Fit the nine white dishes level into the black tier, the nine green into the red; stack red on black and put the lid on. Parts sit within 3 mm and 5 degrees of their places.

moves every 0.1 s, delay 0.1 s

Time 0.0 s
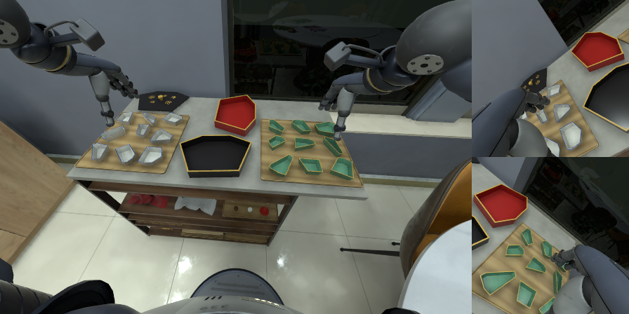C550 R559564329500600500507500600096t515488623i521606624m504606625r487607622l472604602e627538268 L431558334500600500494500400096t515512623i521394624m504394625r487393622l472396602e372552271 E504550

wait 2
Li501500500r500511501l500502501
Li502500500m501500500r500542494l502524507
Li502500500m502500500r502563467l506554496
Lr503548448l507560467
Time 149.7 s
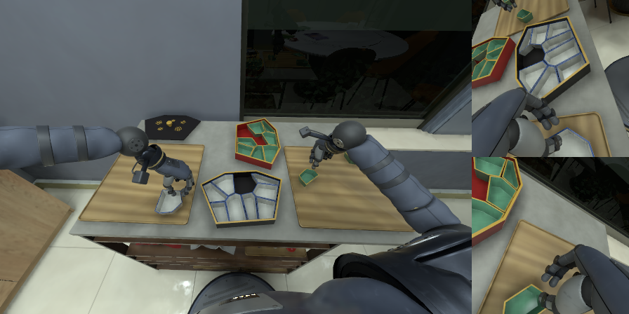C550 R574624344495599486529515595014t515532625i523562626m506561625r490541566l478539559e617598268 L454623312481596481409475467014t515468624i523439625m506438625r490460566l479461559e387535269 E484549

R498507500
R499511500
R500514500
R500514500
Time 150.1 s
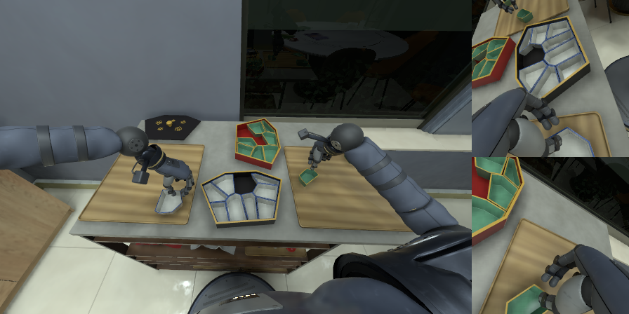C550 R574628344495599486529515595014t515532625i523562626m506561625r490541566l478539559e617600266 L453623312481596481409475467014t515468624i523439625m506438625r490460566l479461559e387535269 E484549

R500513500
R500510500
R500509500
R500507500
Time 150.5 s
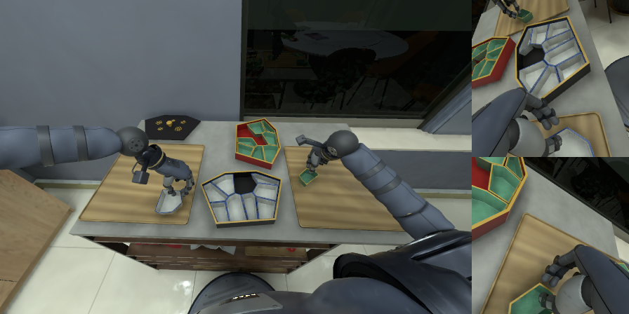C550 R574633344495599486529515595014t515532625i523562626m506561625r490541566l478539559e616601265 L454623312481596481409475467014t515468624i523439625m506438625r490460566l479461559e387535269 E484549

R500504500
hold
hold
R499500499t500506500i500494500m500495500
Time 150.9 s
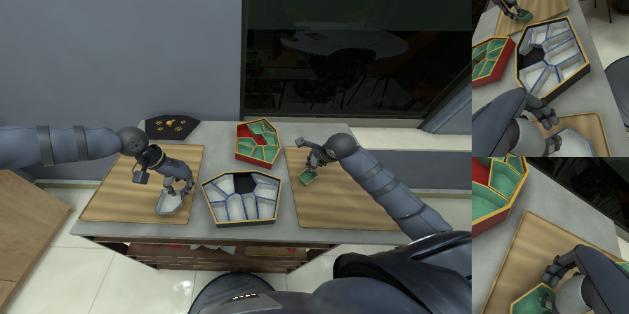C550 R574634344495599486529515595014t515532625i523562626m506561625r490541566l478539559e616602264 L454623312481596481409475467014t515468624i523439625m506438625r490460566l479461559e387535269 E484549

hold
R500500500t500506500i500493500m500495500
Rt500506500i500493500m500495500
R500496500t500505500m500495500
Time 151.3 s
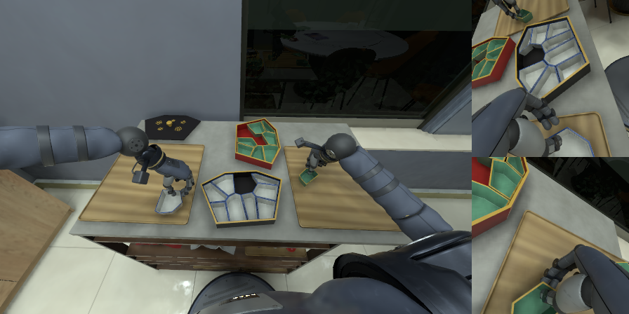C550 R574635344495599486529515595001t515539625i524554627m506555626r490541566l478539559e616602264 L454623312481596481409475467014t515468624i523439625m506438625r490460566l479461559e387535269 E484549

R500487500t500504499m500499500
R499477501t501510497i499495498m499497498r500500499l500500499
R498472502500499500500t502515494i498493497m499495496r500500497l501500497
R495473505500496500500t502517493i498493497m499493496
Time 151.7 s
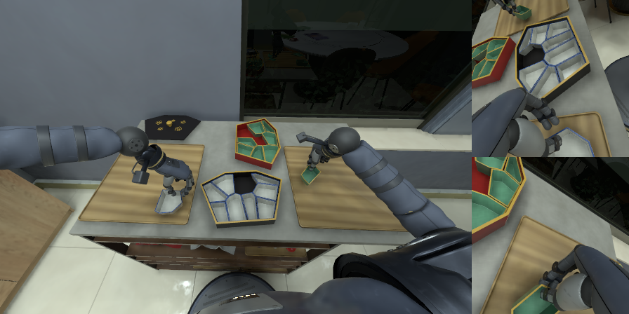C550 R573626345496599486528515595000t515540625i524552626m506554625r490540564l479539558e616600268 L454623312481596481409475467014t515468624i523439625m506438625r490460566l479461559e387535269 E484549

R489480510499492500500i498493497r500500497l501501497
R483489516499488500500r500500497
R478495520500485500500i498492497l501501498
R475499522500484500500r500500497l500500498
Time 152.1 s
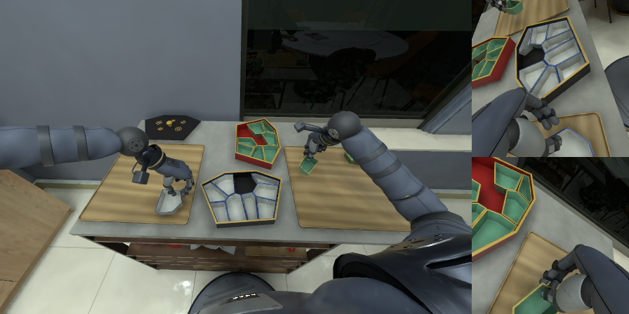C550 R567620351498599485512516598000t514540624i524553626m506554625r490540561l479540555e613598277 L454623312481596481409475467014t515468624i523439625m506438625r490460566l479461559e387535269 E484549

R475500523500483500500
R475500523501482501500r500501497l500500498
R474500522501483501500
R475500522501483500500
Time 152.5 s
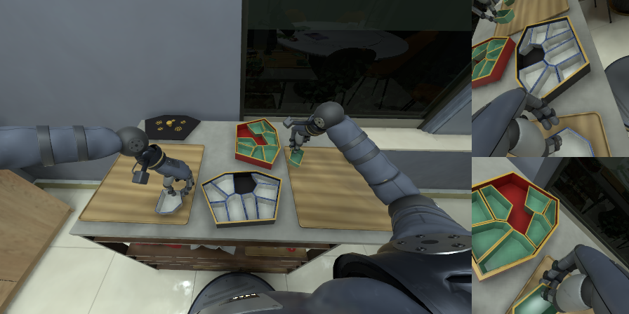C550 R556620361502599485486515598000t514540624i524553626m506554625r490541558l479540552e606599287 L454623312481596481409475467014t515468624i523439625m506438625r490460566l479461559e387535269 E484549

R475499523500483500500r500501499l500501499
R475499523500483501500
R475500522501483501500
R475500522501483500500r499501499l500501499
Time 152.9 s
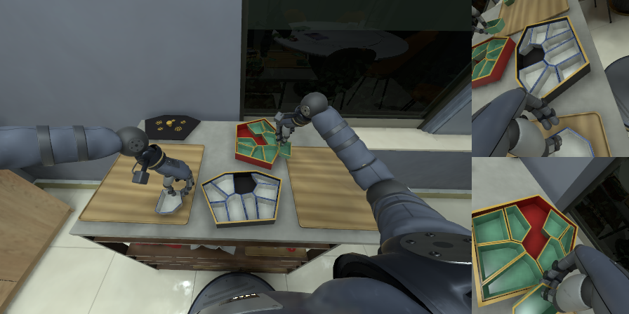C550 R545620371506599486461515591000t514540624i524553626m506554625r490542557l478541551e596598297 L454623312481596481409475467014t515468624i523439625m506438625r490460566l479461559e387535269 E484549

R475499522500483500500
R475499523500483501500
R475500522501482501500
R475500522501482500500
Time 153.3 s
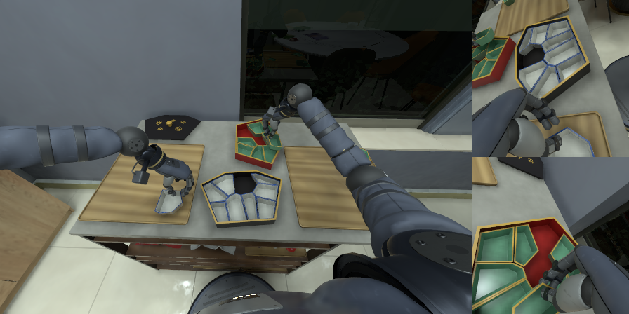C550 R534620381509599488438516577000t514540624i524553626m506554625r490543556l478542551e585595306 L454623312481596481409475467014t515468624i523439625m506438625r490460566l479461559e387535269 E484549

R475499522501483500500
R476499521501484500500
R481500517501487500500
R487500512500491500500
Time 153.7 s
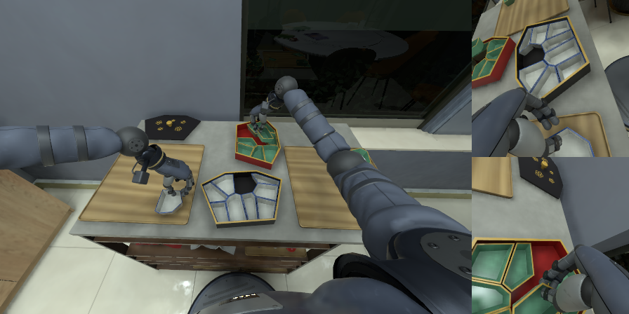C550 R524620390512599491421515560000t514540624i524553626m506554625r490543556l478542551e573589314 L454623312481596481409475467014t515468624i523439625m506438625r490460566l479461559e387535269 E484549

R494500505
hold
R500500499501500501500
hold
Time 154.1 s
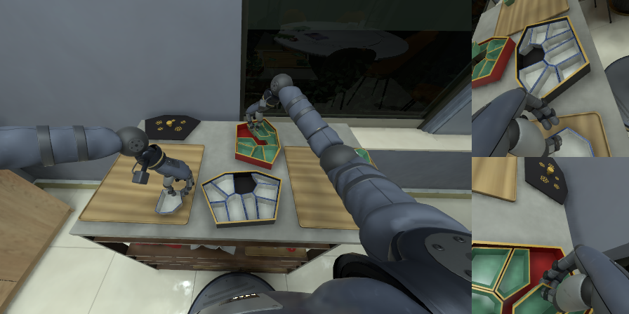C550 R522621392512599491419515557000t514540624i524553626m506554625r490543556l478542551e570588316 L454623312481596481409475467014t515468624i523439625m506438625r490460566l479461559e387535269 E484549

hold
R499506501498504496500t503515494i497491496m500494497 L499504500
R499512502496508493500 L499508500
R498516502497506495500 L499512500
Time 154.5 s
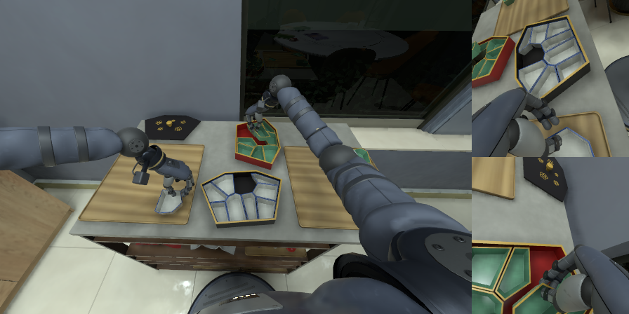C550 R522623392516598488423520561000t514540624i523552626m506554625r490543556l478542551e568588316 L453625312481596481409475467014t515468624i523439625m506438625r490460566l479461559e387536269 E484549

R499519500 L500514500
R500518499500501499500 L501513500
R501515499 L501512500e503504504
R501511500 L499511500
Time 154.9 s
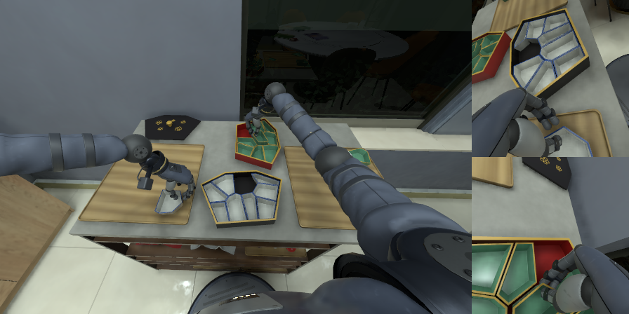C550 R522631392518597486425523563000t514540624i523552626m506554625r490543556l478542551e567590315 L453631312481596481409475467014t515468624i523439625m506438625r490460566l479461559e388539271 E484549

R500508500 L499509500
R500505499 L500506500
R500503499 L500503500
L500501500
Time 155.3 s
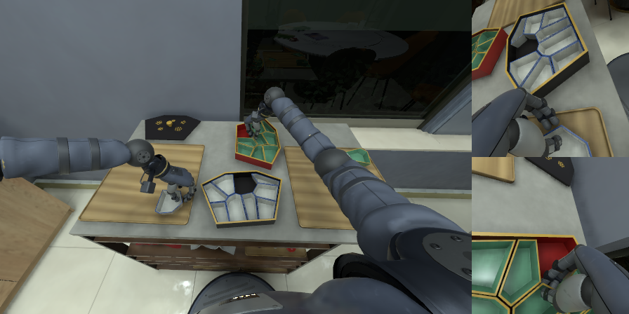C550 R522634392518597486425523563000t514540624i523552626m506554625r490543556l478542551e567591315 L453634312481596481409475467014t515468624i523439625m506438625r490460566l479461559e389541271 E484549

R500500500
Rt502511496i499494498m500496498 Lt500496500i500503500m500504500
Rt501504499i500498499m500498499 Li500504500m500505500
Rt500499500i500501500m500501500 Lt500496500i500504500m500505500
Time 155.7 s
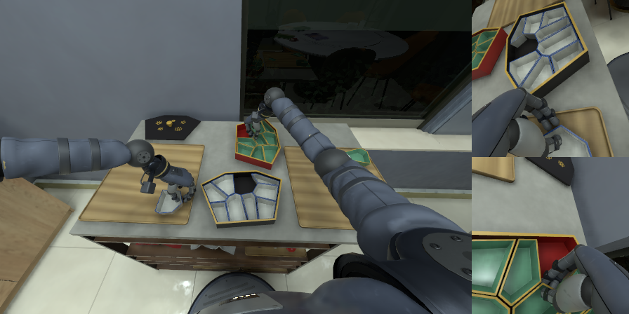C550 R522634392518597486425523563000t514540624i524553626m506554625r490543556l478542551e567591315 L453634312481596481409475467008t515465624i523442625m506442625r490460566l479461559e389541272 E484549

Rt500498500i500502500m500502500 Lt500496500i500504500m500505500
Rt500497500i500503500m500503500 Lt500496500i500504500m500505500
Rt500496500i499504500m500504500 Lt500496500i500504500m500505500
Rt500495500i500507500m500505500r500500503l500499504 Lt500501500i500505500m500501500
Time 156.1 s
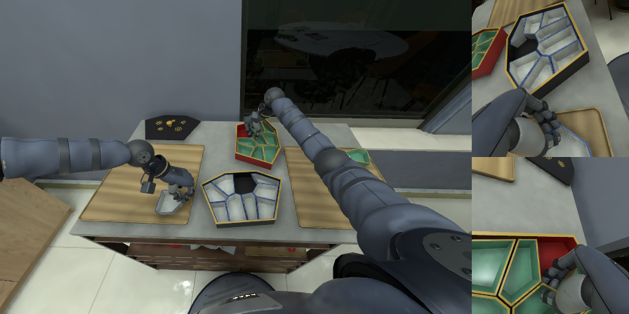C550 R522634392518597486425523563006t514536625i524556626m506558625r490543556l478542551e567591315 L453634312481596481409475467001t515462625i524446625m506447626r490460566l479461559e388541272 E484549

Rr500499504l500499503 Lt501495498i500501499m500502498r500500499
Rt501498500r500498507l501498506 Lt501488496i499503498m499505497r500500497l500500498
Ri500501500l501499503 Lt502484494i498504497m499506496l501500497
R500499500r500501503l500500503 L500498500r500500497
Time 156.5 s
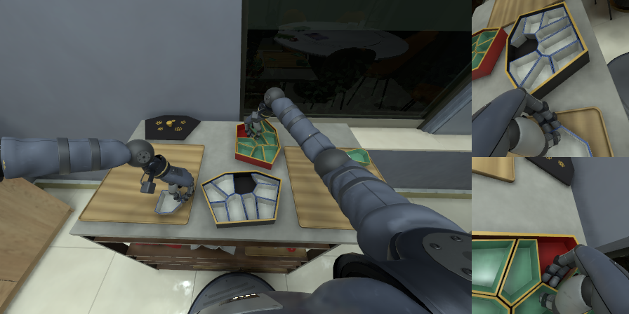C550 R522634392518597486425523563014t515533624i524562626m506561625r490541563l478540557e567591315 L453634312481596481409475467000t515460624i523446625m506447625r490460564l479461558e388541272 E484549

R500492500r500500502l500500502 L500489499i499506498m500507497r500500497l501499497
R501483500r500500502 L501479500t501488496r500500497
R504478499 L504472501r500500497l500500498
R508478498500501501500r500499501l501500501 L508470501500499500500r500500497l500500498e503482498
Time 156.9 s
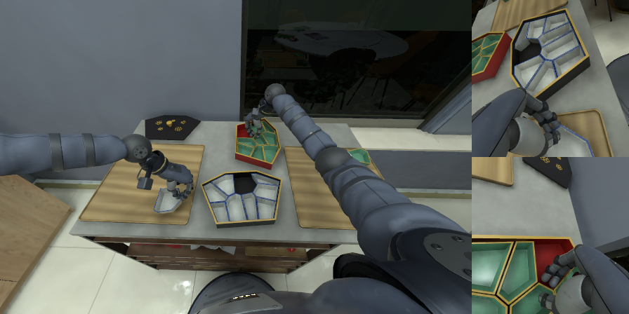C550 R523628392518597487425522563014t515533624i524562626m506561625r490541565l478539558e568589316 L454626313481596481409475467000t515461624i524447625m506447625r490460560l479460554e388537270 E484549

R520483496499503501500 L518475505500498499500e510484505
R533489494499505501500 L528482508t501486495m499506497r500499498l500499498e516490512
R543496493499507501500 L538488511500498499500e524493519
R550500491498508501500 L544492513500497498500e529496522
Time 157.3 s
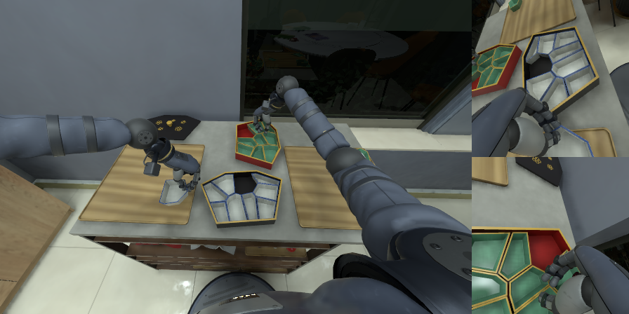C550 R535623389516598484430522568014t515533624i524562626m506561625r490540566l479539559e578589313 L465617316483597481409477465000t515461624i524447625m506447625r490459558l479459552e395532275 E484549

R552500490498509501500 L546496514501497498500r499499499l500499499e532498522
R551500490499509502500 L546499514501497498500e533500521
R551499490499508502500 L545499513501497497500e534502520
R552499490499508501500 L545499513501497497500r500499499e535502518
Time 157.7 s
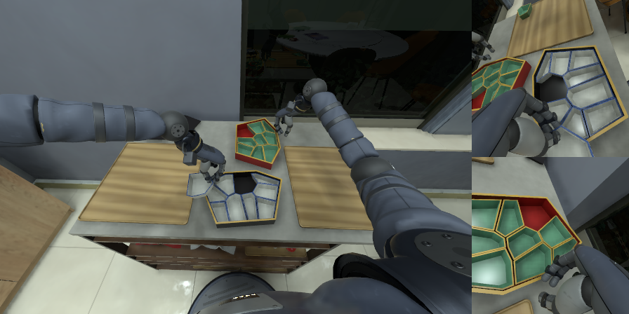C550 R558622385511598481439521576014t515533624i524562626m506561625r490540566l479539559e593590305 L486616322487597481410480461000t515461624i524447625m506447625r490459557l478458551e409532284 E484549

R552500490499509501500 L545500513502497498500e537501516
R551500490499509501500 L546500514502497498500e537503514
R551500490499508501500 L545500514502497498500e538506513
R551500490498508502500 L544500513501498498500e534512511
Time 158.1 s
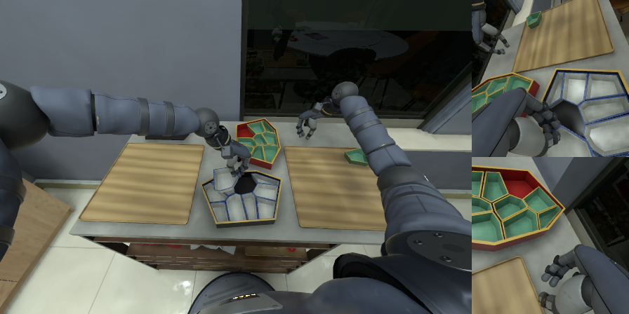C550 R580622381506598479449521583014t515533624i524562626m506561625r490540566l479539559e605588297 L506616329491598482412483456000t515461624i524447625m506447625r490458556l478458551e425534291 E484549

R552500490499508502500 L537501510501498498500e526519509
R552500490499508501500 L528501508501498498500e516521506
R551500490499509501500 L515500505e508513503
R551499490499509501500 Le503504501
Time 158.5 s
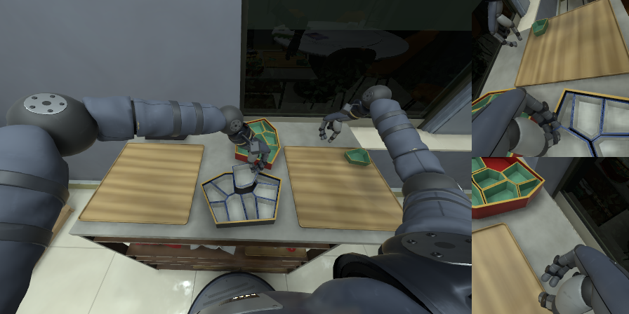C550 R603623376500597477459521589014t515533624i524562626m506561625r490540566l479539559e613585290 L518617332493598482412486454000t515461624i524447625m506447625r490458556l478458551e434541294 E484549

R551500489499508501500
R550500490500508502500
R542501492500507501500 L500500500
R532502494500505500500
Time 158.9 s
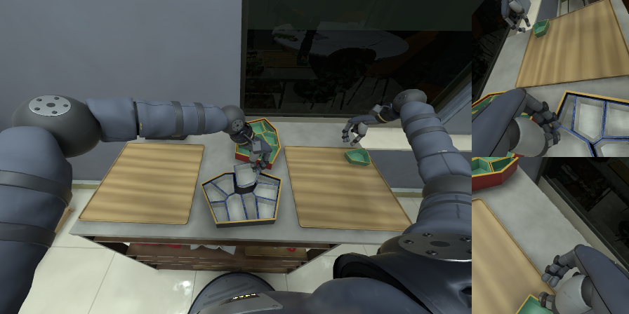C550 R624623372495597476470521593014t515533624i524562626m506561625r490540566l479539559e618581286 L518616332493598483412486454000t515461624i524447625m506447625r490458556l478458551e434541294 E484549

R517501496500503500500
hold
R500500500
hold
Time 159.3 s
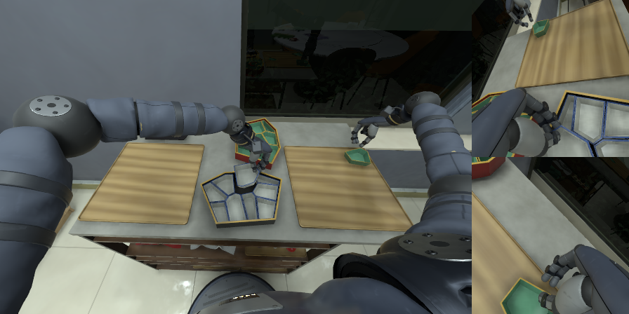C550 R629623371494597477472521594014t515533624i524562626m506561625r490540566l479539559e619580286 L519616332493598483412486454000t515461624i524447625m506447625r490458556l478458551e434541294 E484549

hold
L500505500499502504500e506508502
L500511501498504508500e512516503
R499503500 L501516501e510520503
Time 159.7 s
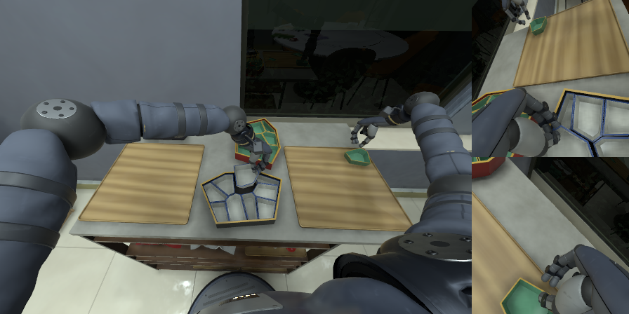C550 R629623372495597477472521594014t515533624i524562626m506561625r490540566l479539559e619580286 L518619333487597481412480457000t515461624i524447625m506447625r490458556l478458551e437545295 E484549

R499508500 L501518501500501502500e502522501
R499511500 L500517500e500520501
R499513499e499504499 L499514499e499517500
R499513499 L500510499e500513500
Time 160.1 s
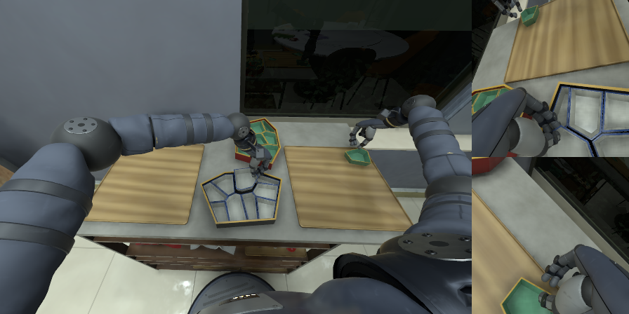C550 R628627371495597476472521594014t515533624i524562626m506561625r490540566l479539559e618581286 L518626333485597481412479458000t515461624i524447625m506447625r490458556l478458551e437553295 E484549

R500512500 L500508500e501511500
R500510500 L500506500e498512499
R500508500 L499504500
R500505500 L499503499
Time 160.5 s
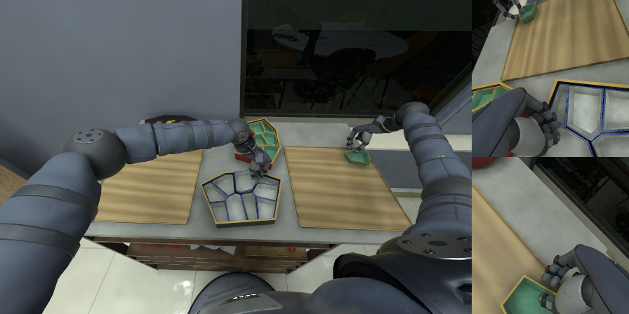C550 R628632371495597476472521594014t515533624i524562626m506561625r490540566l479539559e617583286 L518629333485597481412479458000t515461624i524447625m506447625r490458556l478458551e437558295 E484549

R500503500 L500501500e499507499
hold
hold
hold
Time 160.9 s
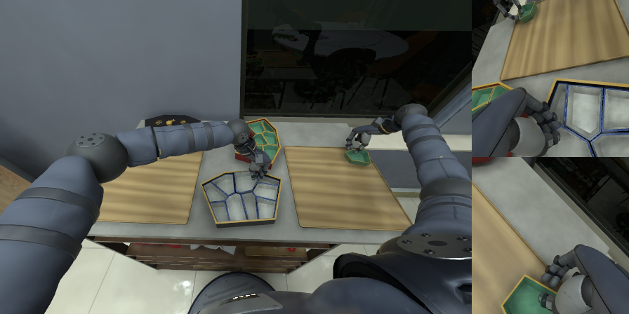C550 R628633372495597476472521594014t515533624i524562626m506561625r490540566l479539559e617583286 L518630333485597481412479458000t515461624i524447625m506447625r490458556l478458551e436560294 E484549

Rt500505500i500494500m500496500 Lt500493498i499503499m500503499
Lt499500500i500501500m500501500
Rt500505500i500494500m500496501 Lt500501500i500498500m500498500
Rt500505500i500494500m500496501 Lt500502500i500497500m500497500
Rt500505500i500495500m500495500 Lt500503500i500495500m500496500
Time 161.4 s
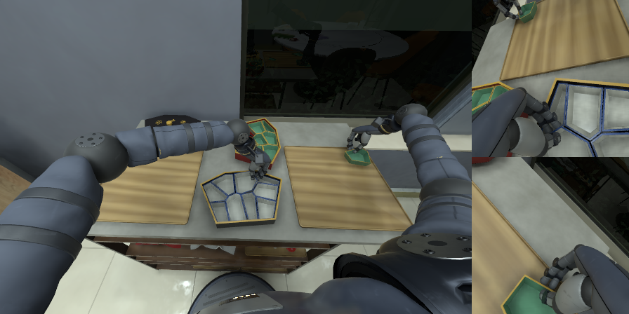C550 R628633372495597476472521594004t515538625i524555626m506557626r490540566l479539559e617583286 L518630333485597481412479458002t515463625i524446625m506446625r490458556l478458551e436560294 E484549

Rt500500499i500497499m500494499 Lt500505500i500494500m500493500r500501502l500501501
Rt500506498i499495498m500498498 Lt500504500m500494500r500503503l500501504
Rt501512495i498494497m500497497r500500497l500500498 Lr500501506l500501503
Rt502517494i498493497m499496497 Lm500496501r500500504l501501505
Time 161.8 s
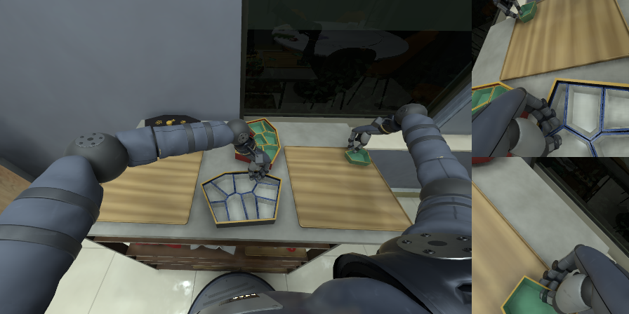C550 R628633372495597476472521594000t515538625i524552626m506554625r490540566l479539559e617583286 L518629333485597481412479458012t515467625i524440625m506441624r490460559l478460554e436560294 E484549

Rr500500497l501500497 Lm500496501r500500503l501501504
R500494500t502514495m499494497r500500497 L500496500m501496501r500500502l501501504
R500484500l501501498 L500488500m501495501r500500502l500500502e497503499
R498475500r500500497l500500498 L498480500m500498501r500500502e495505499
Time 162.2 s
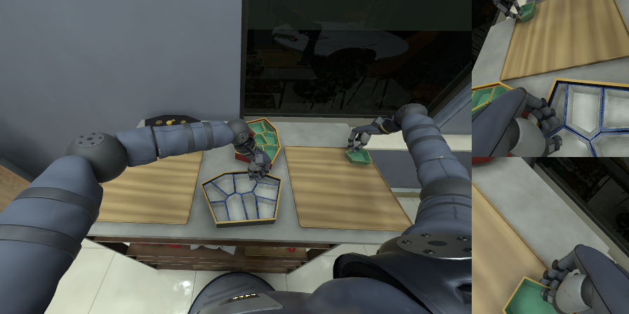C550 R628632372495597476472521594000t515540624i524552626m506554625r490540562l479540556e617582286 L518628333485597482412479458014t515468625i524439625m507438625r490460563l479461559e436560294 E484549

R494470501500502500500 L494477500m500501500r500500502l500500501e492501499
R485472504500505500500r500501497l500500498 L485479501500499498500e483500498
R474477507501509500500 L472486504499498496500
R462483511501513501500 L459491505499498495500
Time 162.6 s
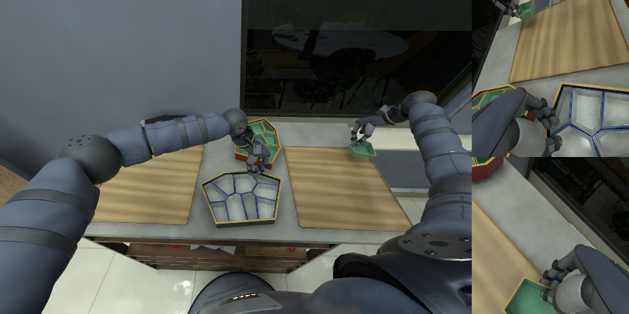C550 R624620373493597477477521595000t515540624i524552626m506554625r490540558l479540553e619580285 L514619333487597481412480457014t515468625i524439625m507438626r490460566l479461560e427561293 E484549

R453486514501517501500r500501498l500501498 L450492506499498495500
R448490515501518500500 L446491506499498494500
R447495514501519500500 L445491506499497494500e455501480
R447499514501519500500r500502499l500501499 L445491506499497494500
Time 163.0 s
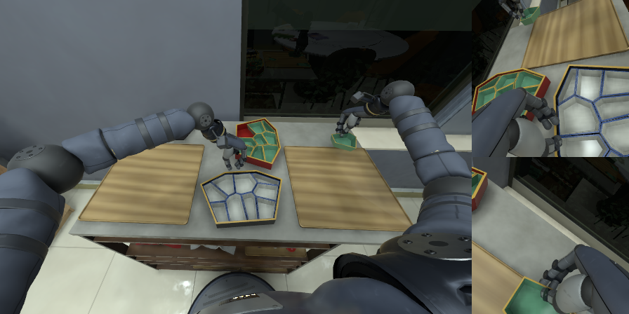C550 R603615379488598481502519598000t515540624i524552626m506554625r490541556l478541551e615584288 L492616336497598480412487454014t515468625i524439625m507438625r490460566l479461560e408562285 E484549

R447500515502519500500 L445490507499498494500
R447500515502519500500 L445491507499498494500
R447499515502519500500 L445491507499497494500
R448499515501518500500 L450492505500497494500e476501480
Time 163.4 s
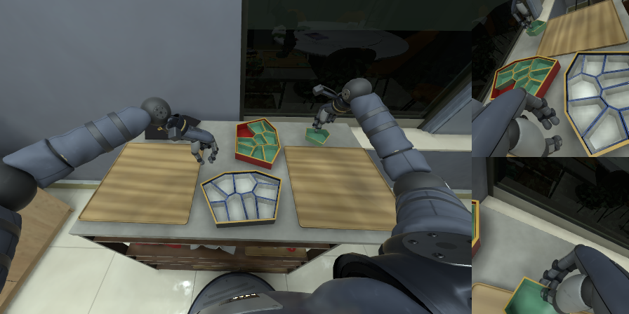C550 R580615386484598488530516594000t515540624i524552626m506554625r490543556l478542550e603590297 L469611338507598479413495450014t515468625i524439625m507438625r490460566l479461560e393564275 E484549

R448500515501518499500 L459494504500498495500
R448500515501519499500 L474496503
R447500515501519499500 L489498502
R447500515501518499500 L498499501
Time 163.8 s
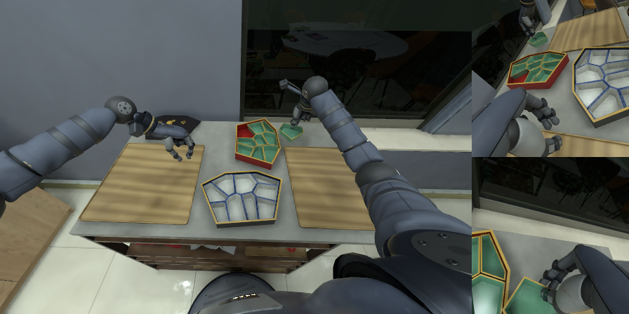C550 R557615392482598495555515582000t515540624i524552626m506554625r490543556l478542550e584592309 L454609340513597480414500448014t515468625i524439625m507438625r490460566l479461560e388565270 E484549

R447500515502518499500
R447499514502519499500
R447499514501519499500
R452500513501517499500
